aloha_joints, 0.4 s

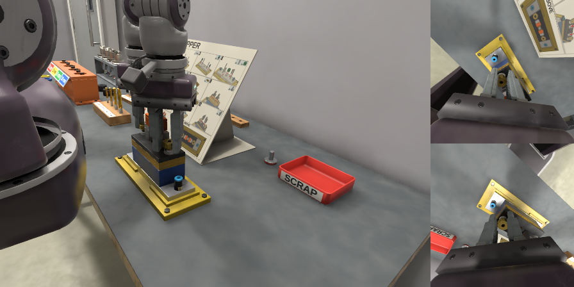R joints -31 5 32 123 -1 19 -15, 290 -54 113, 2 1 -100, -72 69 -1, 24. L joints -26 12 23 126 1 19 -108, 305 66 112, 0 0 -100, 72 -69 0, 22. Torso joints 713. Base. Camera 90 -442 317, 57 71 -42, 80 -60 6
[-0.462, 0.217, 0.394, 2.203, 0.013, 0.332, -1.882, 0.24, -0.534, 0.087, 0.564, 2.143, -0.011, 0.328, -0.260, 0.26, 0.713, 0.000, 0.000, 0.000]

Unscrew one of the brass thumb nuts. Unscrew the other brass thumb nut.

[-0.467, 0.195, 0.409, 2.225, -0.003, 0.313, -1.209, 0.00, -0.505, 0.102, 0.560, 2.123, 0.019, 0.343, -0.973, 0.00, 0.712, 0.000, 0.000, 0.000]
